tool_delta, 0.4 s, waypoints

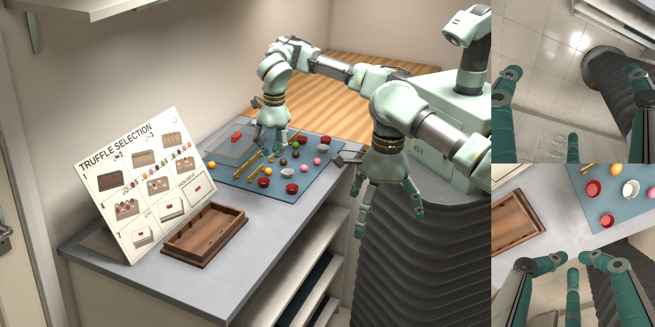R 76 733 1342, 1 100 0, 100 0 9, 19, tips 0 -17 147, 15 9 146, -15 9 146. L 265 628 890, 0 100 0, -40 0 92, 142, tips 0 82 147, 71 -41 147, -71 -41 147. Base. Camera 1786, 0 50 87, 100 0 0

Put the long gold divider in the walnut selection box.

R552490523501500441499t500501499i500500500m500500500 L500500500500500500500 B500500500
